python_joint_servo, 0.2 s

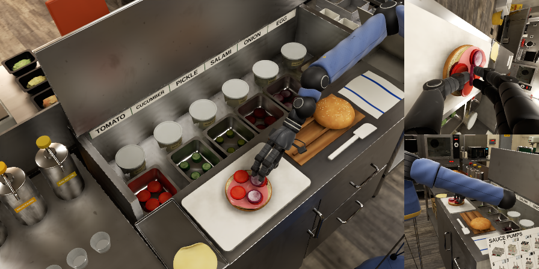R joints 66 35 -86 115 -35 -14 72, 668 161 185, 17 78 -61, 12 60 79, 4, tips 0 -14 177, 15 12 178, -15 13 179. Torso joints 786. Base. Camera 338 897 1369, 39 -51 -77, -84 -53 -7
arm.servo_j([1.147, 0.619, -1.493, 2.008, -0.605, -0.245, 1.261])
arm.gripper.move(0.004)
arm.move_thumb(0.000, -0.014, 0.177)
arm.move_index(0.015, 0.012, 0.178)
arm.move_middle(-0.015, 0.013, 0.179)
torso.move(0.786)
base.move(0.000, 0.000, 0.000)

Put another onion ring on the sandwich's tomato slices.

arm.servo_j([1.150, 0.617, -1.491, 2.009, -0.608, -0.247, 1.265])
arm.gripper.move(0.001)
arm.move_thumb(0.000, -0.013, 0.176)
arm.move_index(0.015, 0.011, 0.178)
arm.move_middle(-0.015, 0.011, 0.178)
base.move(0.000, 0.000, -0.001)
